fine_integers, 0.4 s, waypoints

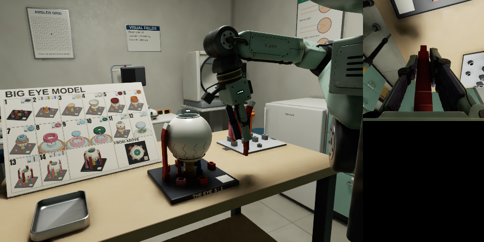R 479 98 120, -1 -26 -97, 100 -6 0, 21. Base. Camera -59 412 282, 95 -25 -20, -26 -96 -4
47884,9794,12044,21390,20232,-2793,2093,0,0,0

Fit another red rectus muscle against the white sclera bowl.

42506,15605,11836,12145,26004,-1788,1332,-8,7,0
